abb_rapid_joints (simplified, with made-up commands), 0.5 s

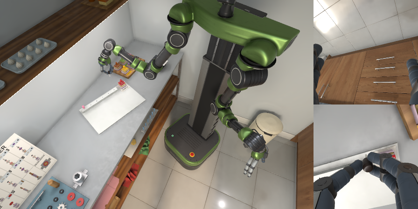R joints 58 24 103 28 -96 143, 406 -645 158, -1 -1 -100, -99 17 1, 6, tips 0 -12 145, 12 11 147, -12 11 147. L joints 61 -18 138 -39 -108 -76, 175 520 95, 21 37 -90, -97 16 -16, 126, tips 0 75 145, 12 -74 147, -12 -74 147. Torso joints 594. Base. Camera 773 397 1119, -37 -46 -81, -75 66 -3
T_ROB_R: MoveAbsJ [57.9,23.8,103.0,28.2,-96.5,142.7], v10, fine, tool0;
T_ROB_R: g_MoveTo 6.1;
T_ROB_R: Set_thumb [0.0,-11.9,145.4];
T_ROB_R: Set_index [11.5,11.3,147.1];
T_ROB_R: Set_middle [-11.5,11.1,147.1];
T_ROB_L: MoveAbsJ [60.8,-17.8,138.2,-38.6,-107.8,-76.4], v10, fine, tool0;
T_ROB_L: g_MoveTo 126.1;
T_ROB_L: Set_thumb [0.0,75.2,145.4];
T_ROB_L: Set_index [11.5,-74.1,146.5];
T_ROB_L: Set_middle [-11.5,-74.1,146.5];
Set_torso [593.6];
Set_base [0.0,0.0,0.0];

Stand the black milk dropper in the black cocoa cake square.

T_ROB_R: MoveAbsJ [74.4,22.0,106.1,35.5,-105.1,132.0], v300, fine, tool0;
T_ROB_R: g_MoveTo 0.0;
T_ROB_R: Set_thumb [0.0,-7.3,144.0];
T_ROB_R: Set_index [11.5,7.7,145.7];
T_ROB_R: Set_middle [-11.5,7.4,145.7];
T_ROB_L: MoveAbsJ [60.8,-17.8,138.2,-38.6,-107.8,-76.3], v10, fine, tool0;
